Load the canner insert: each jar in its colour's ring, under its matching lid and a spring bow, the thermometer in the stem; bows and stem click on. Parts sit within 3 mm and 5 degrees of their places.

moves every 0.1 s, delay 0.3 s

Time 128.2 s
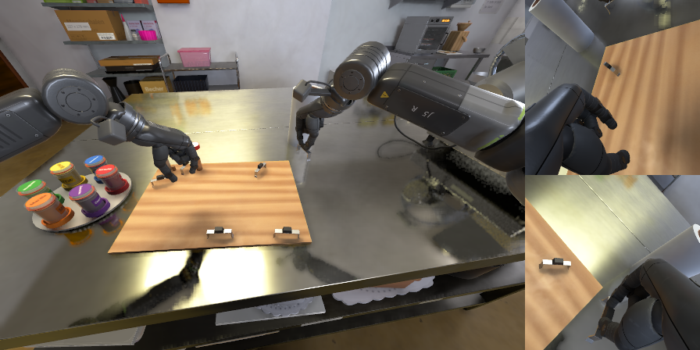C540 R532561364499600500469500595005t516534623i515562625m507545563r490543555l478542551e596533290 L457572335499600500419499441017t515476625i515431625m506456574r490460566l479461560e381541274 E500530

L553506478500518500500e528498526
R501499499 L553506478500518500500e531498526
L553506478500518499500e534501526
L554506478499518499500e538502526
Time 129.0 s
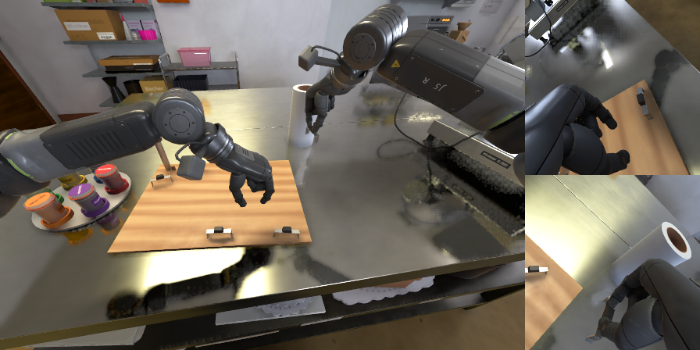C540 R534554366499600500475500597005t516534623i515562625m507545563r490543555l478542551e595530290 L501577318499600499401499488017t515476625i515431625m506456574r490460566l479461560e406541295 E500530

L510515495500504499500
hold
L499501499
L499499499
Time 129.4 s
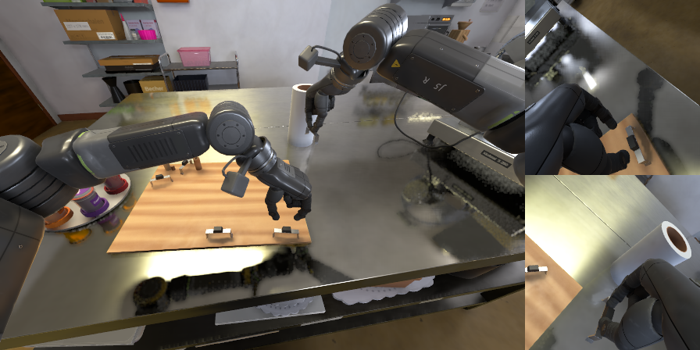C540 R534554366499600500475500597005t516534623i515562625m507545563r490543555l478542551e595530290 L515583312499600500400499505017t515476625i515431625m506456574r490460566l479461560e416544299 E500530

hold
hold
hold
R499499499
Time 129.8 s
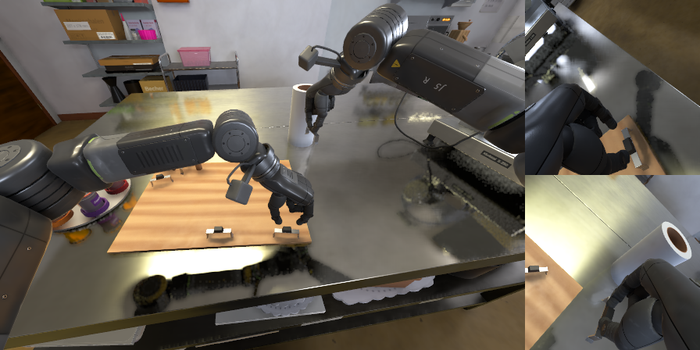C540 R534554366499600500475500597005t516534623i515562625m507545563r490543555l478542551e595530290 L515584312500600500400500506017t515476625i515431625m506456574r490460566l479461560e416544300 E500530

R498499499
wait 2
Rt500513496i502486495
hold
L499500499
L498507499
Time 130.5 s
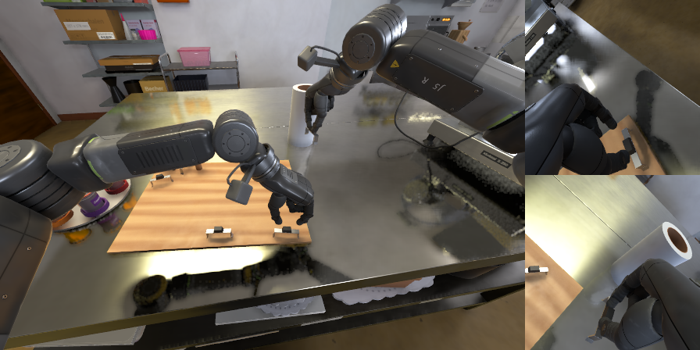C540 R534554366499600500475500597005t516534623i515562625m507545563r490543555l478542551e595530290 L515584312500600500400500506017t515476625i515431625m506456574r490460566l479461560e416544300 E500530

L498514499
L498517499
L499515499
L499509499
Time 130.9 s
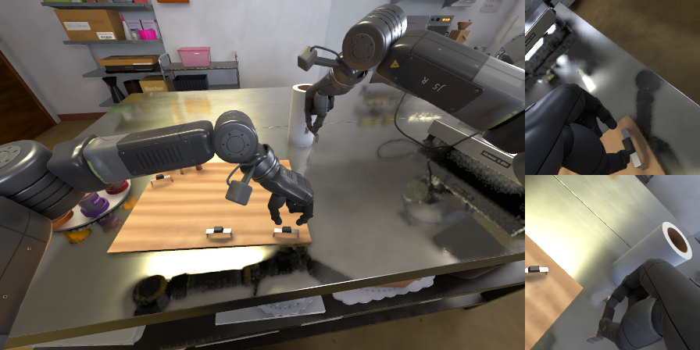C540 R534554366499600500475500597005t515533623i515562625m507545563r490543555l478542551e595530290 L515586312500600500400500506017t515476625i515431625m506456574r490460566l479461560e416546300 E500530

hold
hold
L500499499
hold
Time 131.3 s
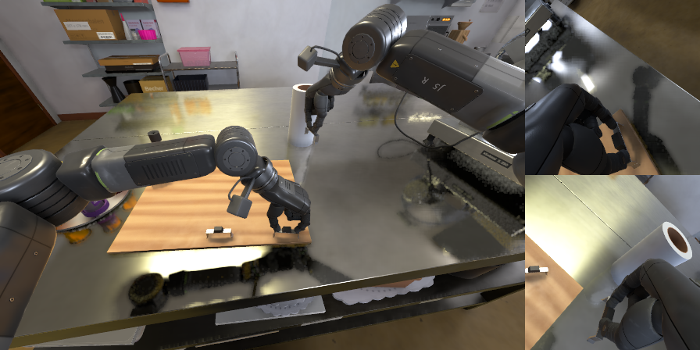C540 R534554366499600500475500597005t515533623i515562625m507545563r490543555l478542551e595530290 L515591312500600499400500506017t515476625i515431625m506456574r490460566l479461560e415549300 E500530

Lt500493500i500506500
Li501511500
Rt502513496 Lt500493500i501511500
Lt500499500i501507500
Lt500495499i500503499l500500499
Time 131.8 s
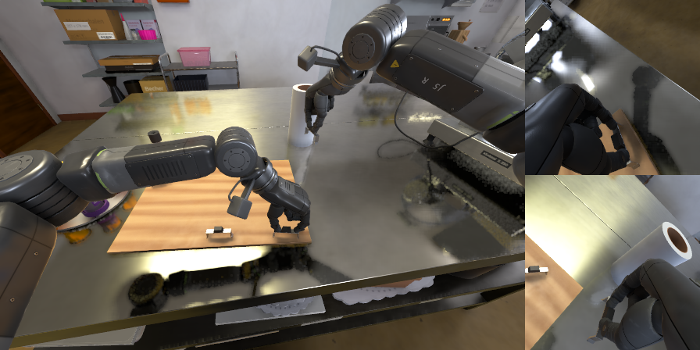C540 R534554366499600500475500597005t515533623i515562625m507545563r490543555l478542551e595530290 L515591312500600500400500506011t515472625i515435626m506456574r490460566l479461560e415549300 E500530

Lt501489496i501508496m500500498r500500498l500500498
Lt501482494i502513494m500500497r500500497l501500497
Li502515495m500500497
L499494499m500500497r500500497l501499497
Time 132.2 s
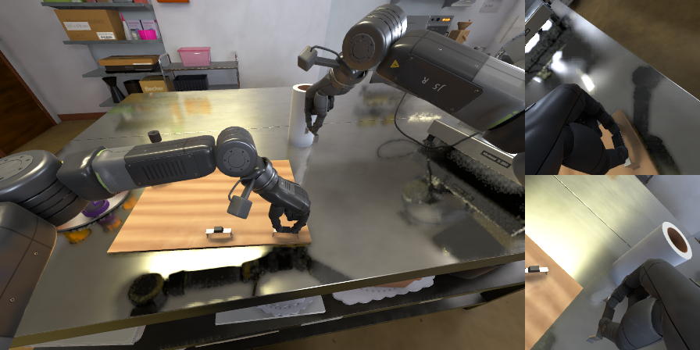C540 R534554366499600500475500597005t515533623i515561625m507545563r490543555l478542551e595530290 L515591312500600500400500506006t515469625i516440626m506456574r490460566l479461559e415549300 E500530

L499485499m500500497r500500497e501489499
L492476501501497500500i503515494m500500497l500500498e494485496
L479471503500492500500m500500497r500500497l500500498e483484491
L466471506500488500500e471486485
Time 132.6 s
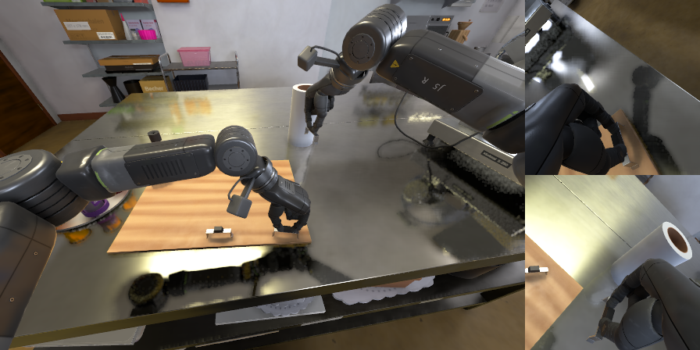C540 R534554366499600500475500597005t515533623i515561625m507545563r490543555l478542551e595530290 L514589312500600500400500506005t515468624i515440626m506456570r490460562l479460555e415547299 E500530

L458473508500486500500m500500497r500500497l500499498e467488481
L454476509500485500500e464490477
L453477509500484500500t503485495m500500497r499499498l500499498
L454477508500484501500
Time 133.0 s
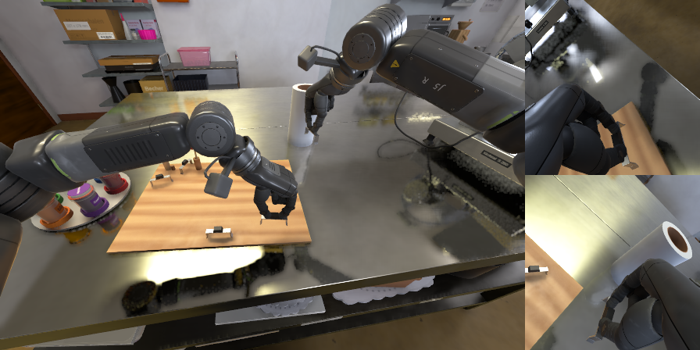C540 R534554366499600500475500597005t515533623i515561625m507545563r490543555l478542551e595530290 L503578315500600500400500491005t515468624i517440625m506456567r491460559l479460553e405541294 E500530

L454477509500484501500m500499498l500499499
L455478509500485500500r500499499
L457479509500485500500e476494475
L463481507500487500500
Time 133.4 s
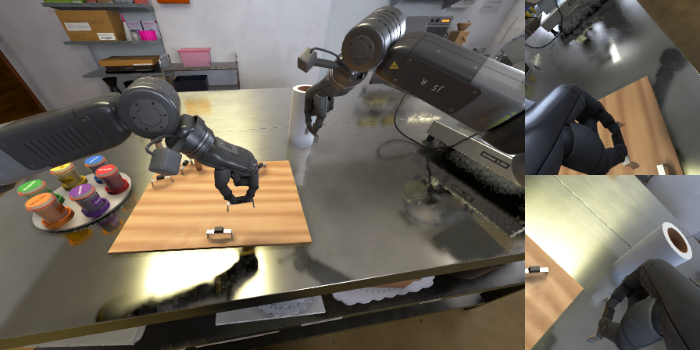C540 R534555366499600500475500597005t515533623i515561625m507545563r490543555l478542551e595530290 L484569319500600500405500469005t516468624i517440625m506455564r490459557l478459551e391538284 E500530

L472485505500490501500r500498499
L483490502500494501500
hold
L499498500
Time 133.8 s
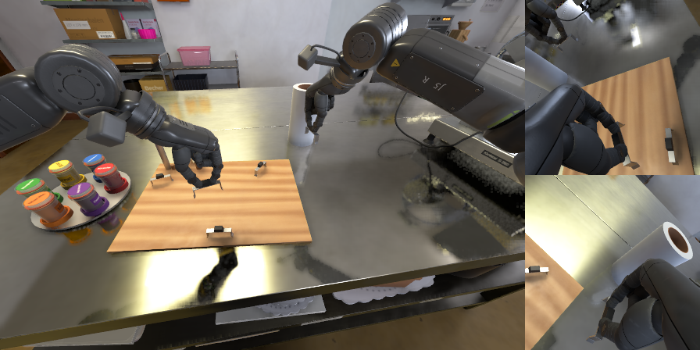C540 R534554366499600500475500597005t515533623i515561625m507545563r490543555l478542551e595530290 L469561322500600500412500452006t516468624i517440625m506455563r490458556l478458551e383536274 E500530

L501499500
hold
hold
hold
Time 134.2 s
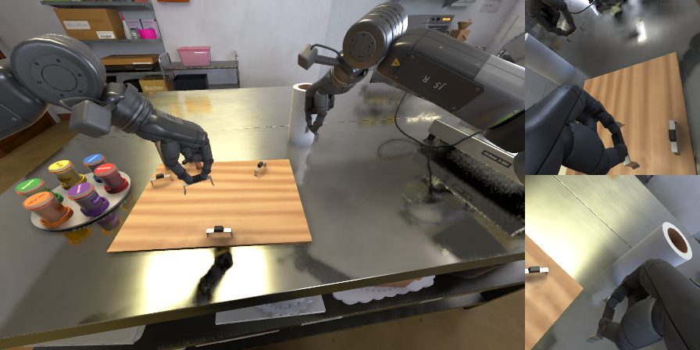C540 R534554366499600500475500597005t515533623i515561625m507545563r490543555l478542551e595530290 L467560322499600500413499450006t516468624i517440625m506455563r490457556l478458551e382536273 E500530

B500504503
B499516513
B497531525
B495542534
B495546537
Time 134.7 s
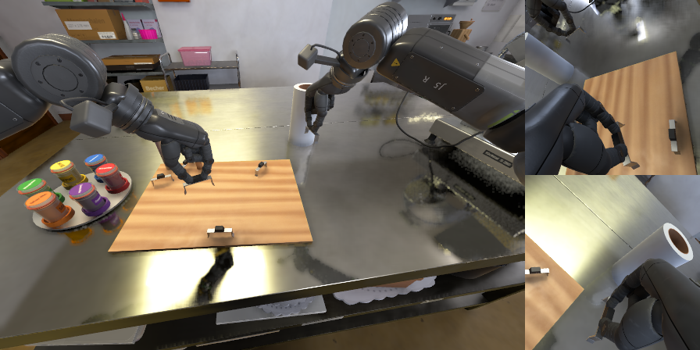C540 R534554366499600500475500597005t515533623i515561625m507545563r490543555l478542551e593530290 L466560322499600500413499450006t516468624i517440625m506455563r490457556l478458551e380536273 E500530

B495542534
B496532526
B498516514
B500509508
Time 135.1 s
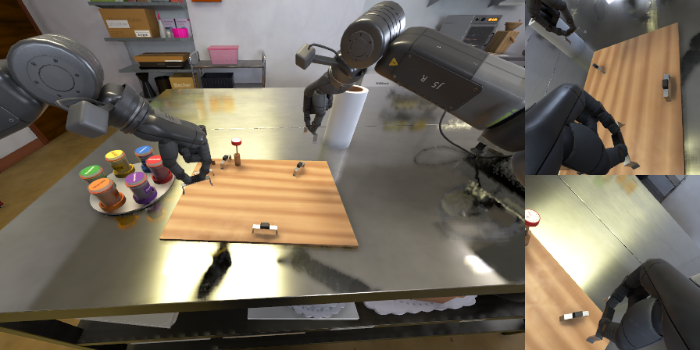C540 R534554366500600500475500597005t515533623i515561625m507545563r490543555l478542551e597530290 L467561322500600500413500450006t516468624i517440625m506455563r490457556l478458551e384536273 E500530

B501516514
B502531526
B502542535
B502547539
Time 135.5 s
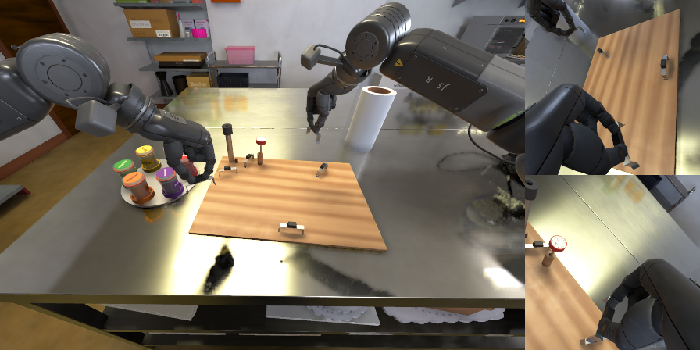C540 R535554366498600500475499597005t515533623i515561625m507545563r490543555l478542551e593530290 L467560322498600500413498450006t516468624i517440625m506455563r490457556l478458551e380535274 E500530

B502543535
B501531525
B500515512
R510500498
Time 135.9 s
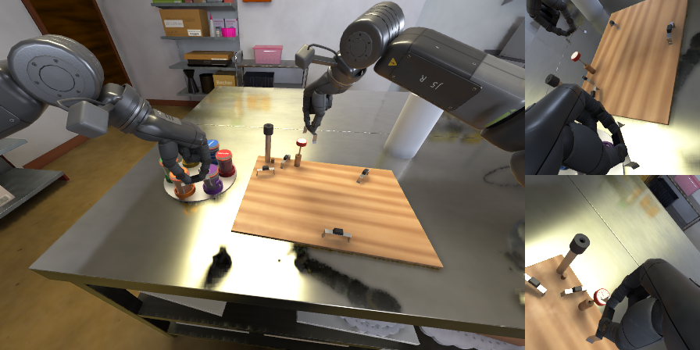C540 R534554365501600500475500597005t515533623i515561625m507545563r490543555l478542551e597530290 L467561322500600499414500450006t516468624i517440625m506455563r490457556l478458551e384536273 E500530

hold
hold
hold
hold
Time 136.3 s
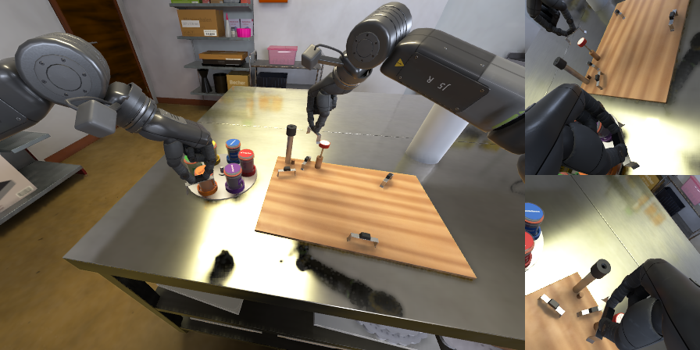C540 R535554366499600500475500597005t515533623i515561625m507545563r490543555l478542551e595530290 L468560322499600500413499450006t516468624i517440625m506455563r490457556l478458551e382535274 E500530

hold
hold
hold
R491501501500498500500 L499500507500497500500
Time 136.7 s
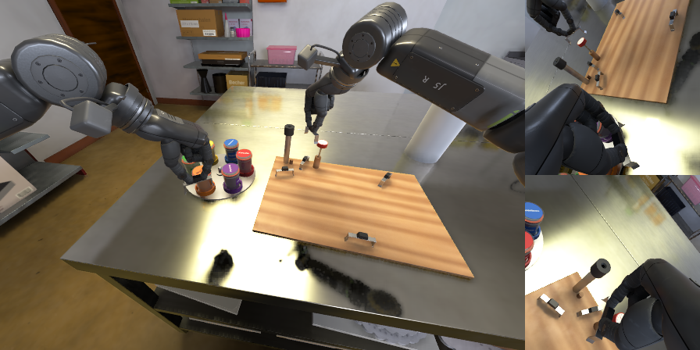C540 R534554366500600500475500597005t515533623i515561625m507545563r490543555l478542551e595530290 L467561322500600500413499450006t516468624i517440625m506455563r490457556l478458551e383536274 E500530

R479504502500496500500 L495502516501494500500
R464507505500494501500 L491504527501490500500
R455509507501493501500 L488505535501487499500
R448511507501491501500 L487505541501485499500
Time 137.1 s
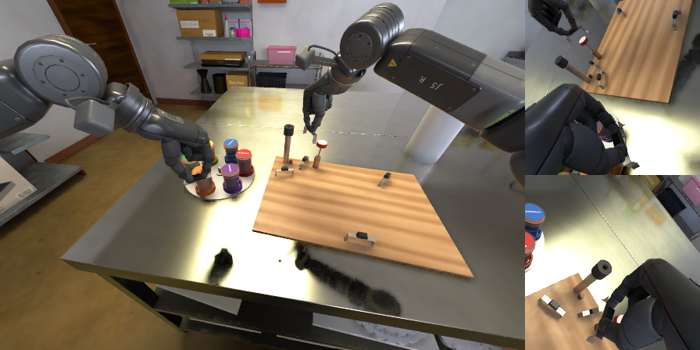C540 R530555366500600500473500596005t515533623i515561625m507545563r490543555l478542551e592530292 L466561326499600500415499447006t516468624i517440625m506455563r490457556l478458551e382536274 E500530

R447511507501491501500 L486506543502484499500e508500509
R447511507501491501500 L488508540502485500500e509498509
R448510507501491501500 L489511535502487500500
R450512507501491501500 L494513522501491500500
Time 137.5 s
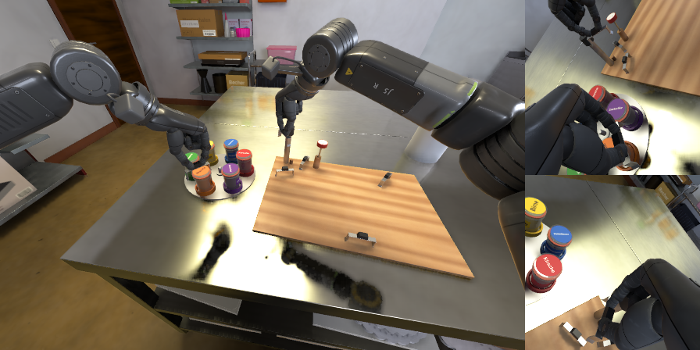C540 R510560370498600500462499592005t515533623i515561625m507545563r490543555l478542551e579532298 L461564342501600501428501431006t516468624i517440625m506455563r490457556l478458551e385537277 E500530

R455514506501492501500 L497515510
R469517504502495501500 L500509502
R486517501501498501500 L501503499501499500500
R497511500501499501500t503513496i502487496
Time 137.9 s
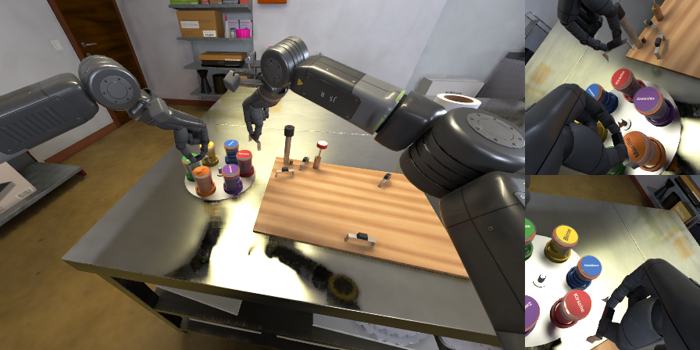C540 R490565373497600500450498587005t515533623i515561625m507545563r490543555l478542551e561535302 L458570352501600502437502422006t516468624i517440625m506455563r490457556l478458551e387538280 E500530

Lt503485495i501514495
L501498499
hold
hold
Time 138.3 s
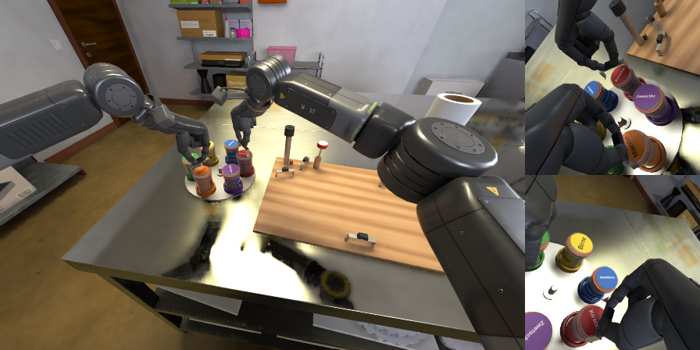C540 R485570374497600502448497586005t516533624i515562625m507545563r490543555l478542551e559538303 L458571352501600503438502422006t516468624i516440625m506455563r490457556l478458551e387539280 E500530

hold
hold
R503498498
Rt500513496
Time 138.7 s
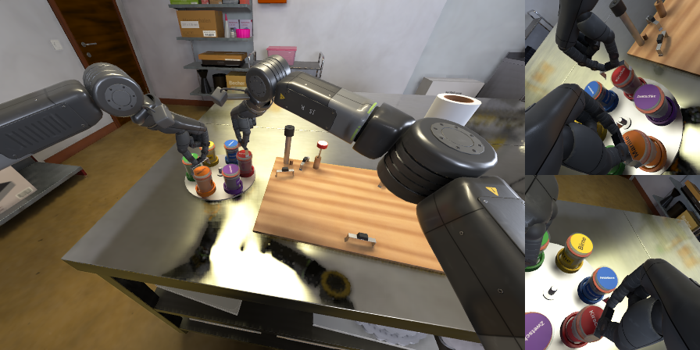C540 R485570374497600502448497586005t517533624i515562625m507545563r490543555l478542551e559538303 L458571353501600503438502421006t517468624i516440625m506455563r490457556l478458551e387539280 E500530

Lt500485496
R501499499
hold
hold
R501504498 L501500499499500501500
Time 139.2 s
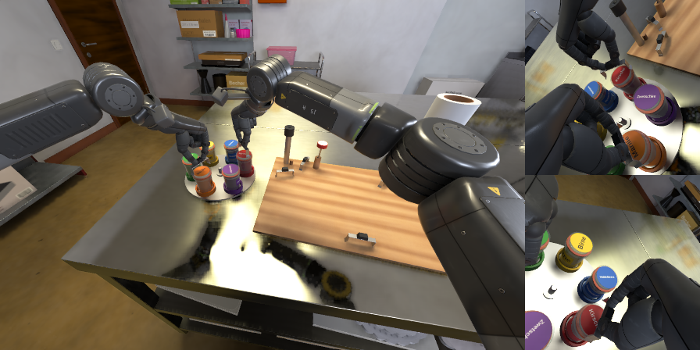C540 R486570374497600502448497586005t516533624i515562625m507545563r490543555l478542551e560538303 L458571353501600503438502422006t517468624i516440625m506455563r490457556l478458551e387539280 E500530

R501509498500500499500 L500502499499500502500
R502514499 L500507500
R501516499 L500511499
R501516499 L501514499
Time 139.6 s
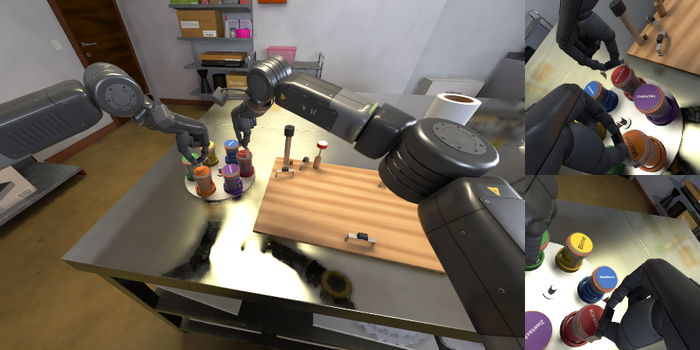C540 R486572374497600502448497586005t516533624i515562625m507545563r490543555l478542551e560539303 L458571353500600502438501421006t517468624i516440625m506455563r490457556l478458551e388539280 E500530

R501513498 L501514499
R502511499 L501513499
R502514499 L501511499t500485495
R502515499 L501511500
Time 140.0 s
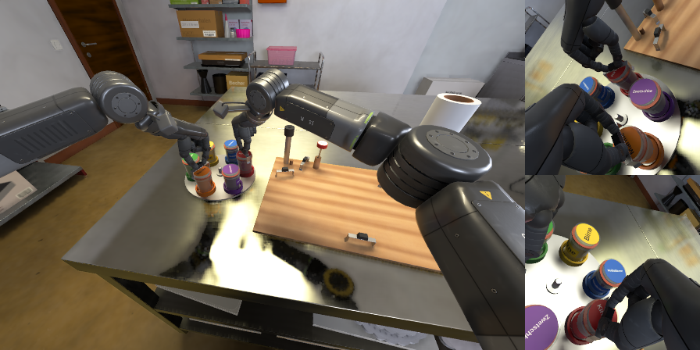C540 R486578374497600502448497586005t516533624i515562625m507545563r490543555l478542551e561542303 L458576353499600501438501421006t517468624i516440625m506455563r490457556l478458551e387541280 E500530

L500514500
L500514501
hold
hold
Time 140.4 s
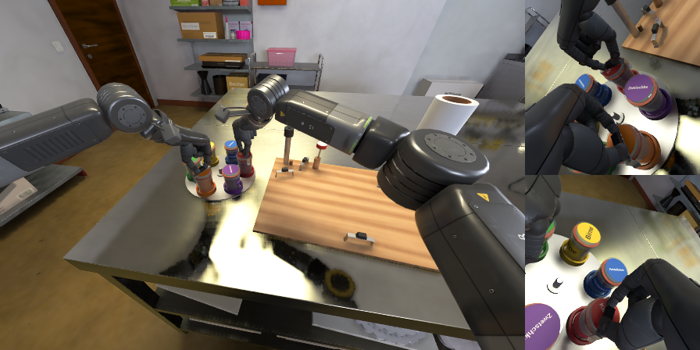C540 R486579375497600503448496586004t515534623i515563625m507545563r490543555l478542551e561543305 L458579354500600503438502421006t516468624i516440625m506455563r490457556l478458551e386543282 E500530

hold
R501509501 L500508500
R501504501 L500503500
R501499501 L500499500e501494500
R501495501 L500494500e501494500
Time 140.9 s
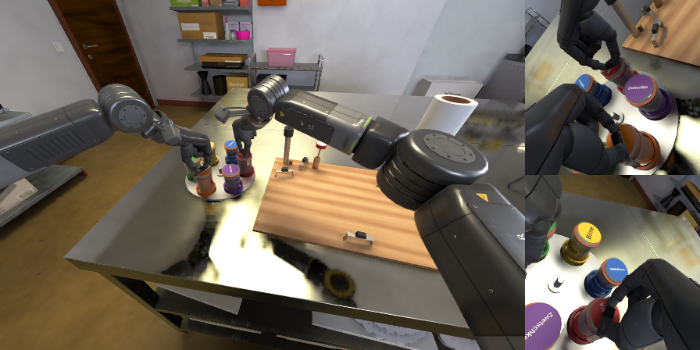C540 R486578375497600502448496586004t515534623i515563625m507545563r490543555l478542551e560543305 L458578354500600502438502421005t516468624i515439625m506455563r490457556l478458551e386543282 E500530

R501495499 Le501496500
L501494498
R502495497t501515496
hold
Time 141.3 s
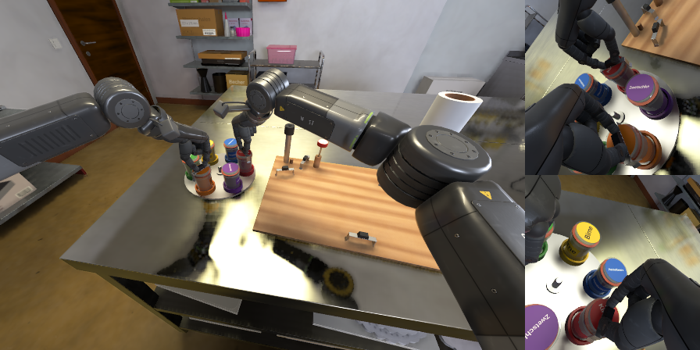C540 R486577374498600501448498586005t515533624i515562625m507545563r490543555l478542551e560541303 L457577352499600501438500421005t516468624i516440625m506455563r490457556l478458551e387540279 E500530

hold
hold
hold
hold
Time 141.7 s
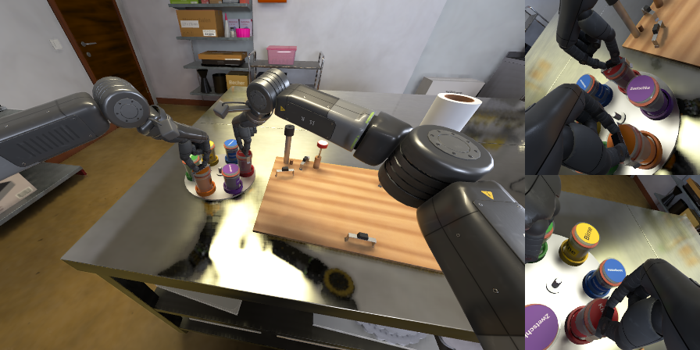C540 R486577374498600502448497586004t515534624i515562625m507545563r490543555l478542551e561541303 L457577352499600502438501421005t516468624i516440625m506455563r490457556l478458551e387541279 E500530

R501499498t501513495 L501499498
R501501498t500506498i501493498 L502501498t500493498i501507498
R501502498t500499500i500501500 L501503498t500501500i500499500
L501502498
R501499498t500499500i500502500 Lt500501500i500499500
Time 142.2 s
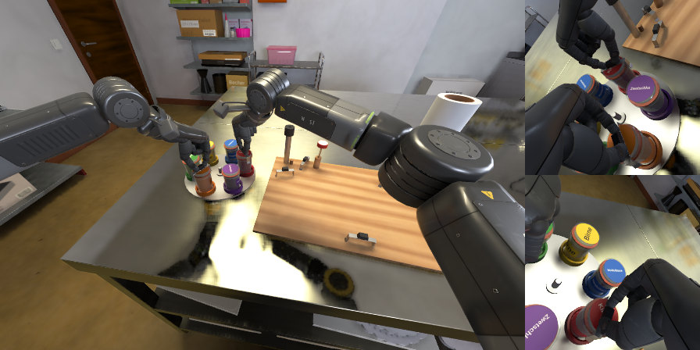C540 R486577374498600502448497586004t515534624i515562625m507545563r490543555l478542551e561541303 L457577352499600502438501421005t516468624i516440625m506455563r490457556l478458551e387541279 E500530

Rt500498500i500502500 Lt500502500i500498500
R501497499t500497500i500503500 L501497499t500503500i500497500
R501488500t500493500i500505500m500500502r500499502l500499501 L501488500t500506500i500494500m500500503r500501502l500500502
R504477499500501500500i500503500m500498507r500498506l501497503 L503478499500501500500m500501506r500502506l500501503
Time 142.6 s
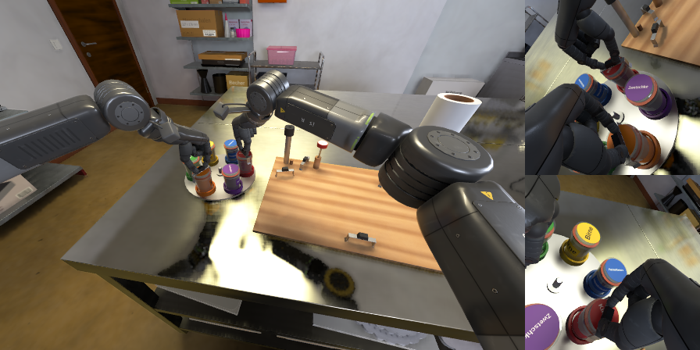C540 R486577374498600502448497586008t515532624i515565625m507545563r490543555l478542551e561541303 L458578352499600502438501422008t516470624i515437625m506455563r490457556l478458551e386541279 E500530

R517471497500506500500t500495500m500498508r500498504l500499504 L514476494500505500500m500501504r500502504l501503504
R533473495500511500500m500499507r500499507l501499503 L527481487500509501500m500501506r500503504l501502505
R548478495500516500500m500500502r500499505l500500502 L541492482500513501500m500501505r500502504l500500503
R555484494499519500500m500500502r500499505l501499505 L548501479499515501500m500500505l500500503e517496514
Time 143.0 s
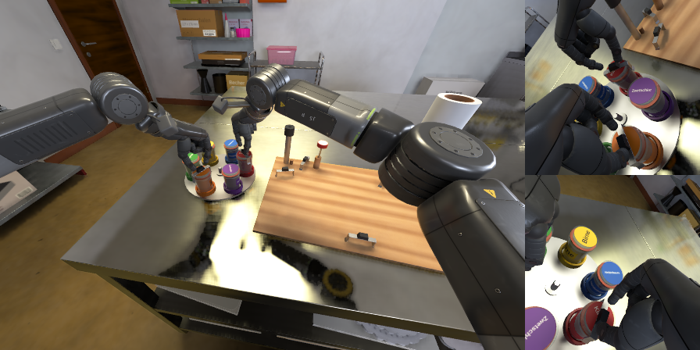C540 R487572373498600502450497586015t515526624i515569625m507543567r490542559l478540553e562537302 L458572352499600502437501422017t515475624i515432625m506456567r490459560l478459554e388539280 E500530

R557488493499520500500m500500502r500500502 L550507477499516500500
R555489492499520500500l501499503 L548507477500516500500r500499502
R556491492499520500500l500500501 L549507477500516499500m500500501l500500501
R557493492499520500500m499501501 L550507477499516500500
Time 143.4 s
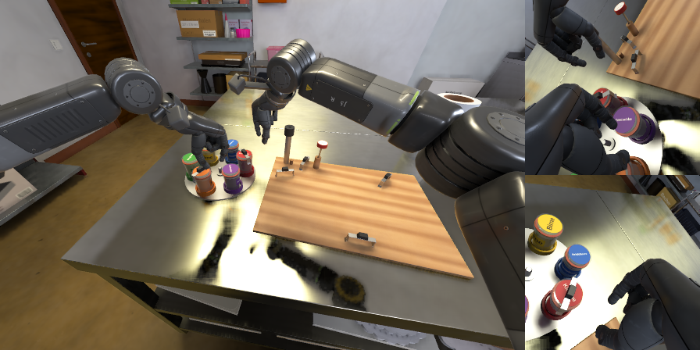C540 R506563372498600502471498596017t515524624i515569625m507543572r490540565l479539558e577532298 L474570345498600501424499435017t515476624i516431625m506457573r490461564l478461558e395537286 E500530

R556496493499520499500 L549507478499516500500e529501518
R556497493499520499500 L548507478500516500500e531500517
R556501492499520499500 L549507477500516500500e534502517
R556503492500520500500 L549507477500516500500e536503516
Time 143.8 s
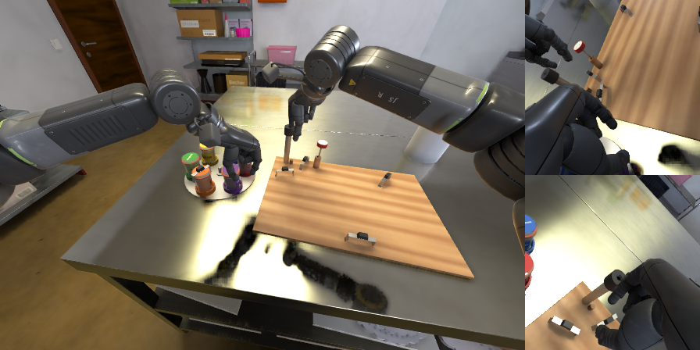C540 R529560369498600502499498600017t515524624i515569625m506543574r490540566l479539559e591530292 L494573336498600501411499454017t515476624i516431625m506457574r490460566l478461559e405538293 E500530

R555509493500520500500 L549507477500516499500
R554514493499519499500 L547507477500516499500
R553521493499519499500 L548507477499516499500
R551524493499519499500 L548506478499516500500
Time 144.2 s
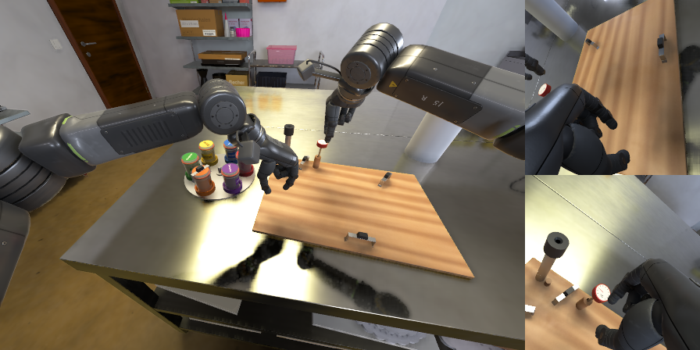C540 R551561366498600502527499596017t515524624i515569625m506543574r490540566l479539559e602531285 L514576327498600501403498476017t515476624i516431625m506457574r490460566l478461559e419538299 E500530

R550525493500519499500 L548507477500516500500e546506507
R551525493499519499500 L547506477500516499500e546505504
R549524493500518500500 L545506478500515499500e546506501
R546522493500517500500 L543506479500515499500e546500498
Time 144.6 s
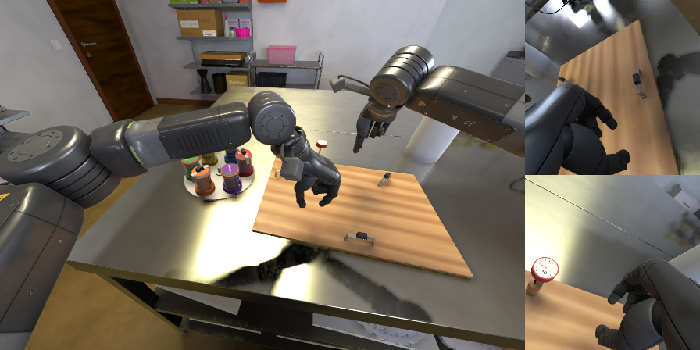C540 R573570363499600501552500585017t515524624i515569625m506543574r490540566l479539559e611536279 L534580318499600500400499499017t515476624i516431625m506457574r490460566l478461559e438541304 E500530

R537519494500514499500 L534505483500512500500e537498496
R526513496500510499500 L523503488500508500500e527500496
R512505498500505499500 L510500494500504499500
L502499497
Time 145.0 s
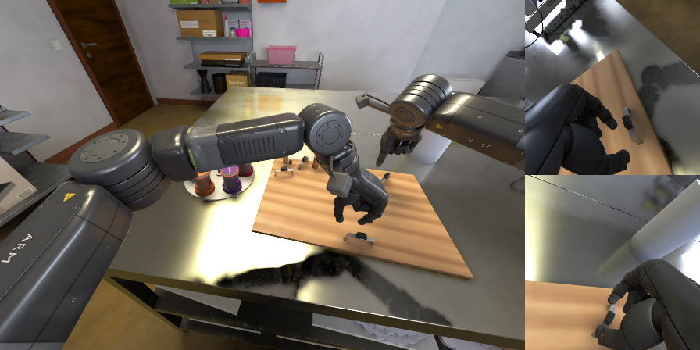C540 R595581360499600501573500568017t515524624i515569625m506543574r490540566l479539559e616540274 L554583308499600500402499522017t515476624i516431625m506457574r490460566l478461559e455541303 E500530

hold
L499499499
hold
hold
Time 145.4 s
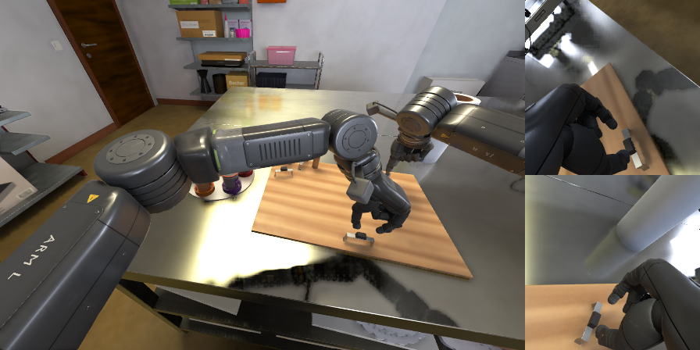C540 R598584360500600501576500565017t515524624i515569625m506543574r490540566l479539559e617541274 L557584307499600500403499526017t515476624i516431625m506457574r490460566l478461559e458542303 E500530

hold
R497498499 L497499499
hold
hold
